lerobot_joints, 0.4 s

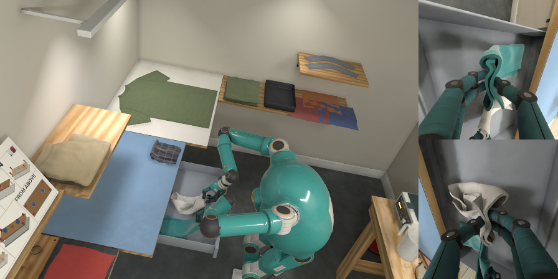R joints 95 48 -83 134 45 -94 -71, 417 -70 800, 48 0 -88, -88 0 -48, 2, tips 0 -12 147, 12 6 147, -12 8 148. L joints 112 52 -103 136 -133 78 118, 426 95 800, 48 -1 -87, 87 -1 48, 5, tips 0 14 146, 12 -8 148, -12 -7 148. Torso joints 403. Base. Camera 423 1268 2351, 2 -77 -64, -98 -13 13
{"right_j1.pos": 94.8, "right_j2.pos": 47.5, "right_j3.pos": -82.7, "right_j4.pos": 134.4, "right_j5.pos": 45.2, "right_j6.pos": -93.8, "right_j7.pos": -70.8, "right_grip.pos": 2, "right_thumb_x.pos": 0.0, "right_thumb_y.pos": -12.5, "right_thumb_z.pos": 146.7, "right_index_x.pos": 11.5, "right_index_y.pos": 6.3, "right_index_z.pos": 147.5, "right_middle_x.pos": -11.5, "right_middle_y.pos": 7.8, "right_middle_z.pos": 148.5, "left_j1.pos": 112.4, "left_j2.pos": 52.4, "left_j3.pos": -102.7, "left_j4.pos": 136.0, "left_j5.pos": -133.3, "left_j6.pos": 78.3, "left_j7.pos": 117.8, "left_grip.pos": 4, "left_thumb_x.pos": 0.0, "left_thumb_y.pos": 14.1, "left_thumb_z.pos": 146.3, "left_index_x.pos": 11.5, "left_index_y.pos": -8.0, "left_index_z.pos": 148.1, "left_middle_x.pos": -11.5, "left_middle_y.pos": -7.3, "left_middle_z.pos": 148.1, "t1.pos": 402.5, "forward.pos": 0.0, "left.pos": 0.0, "turn_left.pos": 0.0}

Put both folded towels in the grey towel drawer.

{"right_j1.pos": 94.1, "right_j2.pos": 47.8, "right_j3.pos": -80.9, "right_j4.pos": 133.4, "right_j5.pos": 52.2, "right_j6.pos": -91.8, "right_j7.pos": -72.5, "right_grip.pos": 0, "right_thumb_x.pos": 0.0, "right_thumb_y.pos": 5.4, "right_thumb_z.pos": 138.4, "right_index_x.pos": 11.5, "right_index_y.pos": -5.8, "right_index_z.pos": 141.7, "right_middle_x.pos": -11.5, "right_middle_y.pos": -7.0, "right_middle_z.pos": 141.2, "left_j1.pos": 111.8, "left_j2.pos": 53.1, "left_j3.pos": -101.5, "left_j4.pos": 134.8, "left_j5.pos": -126.2, "left_j6.pos": 74.9, "left_j7.pos": 114.3, "left_grip.pos": 0, "left_thumb_x.pos": 0.0, "left_thumb_y.pos": -3.5, "left_thumb_z.pos": 138.7, "left_index_x.pos": 11.5, "left_index_y.pos": 6.4, "left_index_z.pos": 141.3, "left_middle_x.pos": -11.5, "left_middle_y.pos": 6.3, "left_middle_z.pos": 141.9, "t1.pos": 402.6, "forward.pos": 0.0, "left.pos": 0.0, "turn_left.pos": 0.0}
